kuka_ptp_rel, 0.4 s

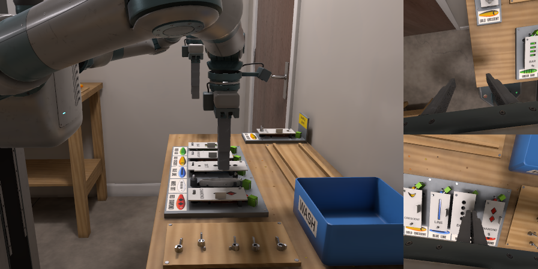R joints 111 38 -110 122 -80 76 -101, 503 -164 64, 1 0 -100, 0 -100 0, 3. L joints 93 63 -73 128 104 -105 68, 449 324 135, 0 0 -100, 2 -100 0, 80. Torso joints 624. Base. Camera 427 -909 350, 4 96 -28, 100 -4 0

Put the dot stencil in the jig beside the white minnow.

R: PTP_REL {A1 -0.33, A2 0.61, A3 -0.21, A4 1.08, A5 -0.76, A6 -0.20, A7 0.59}
R: GRIP(0.0)
L: PTP_REL {A1 0.02, A2 -0.01, A3 0.01, A4 0.04, A5 0.02, A6 -0.01, A7 0.06}
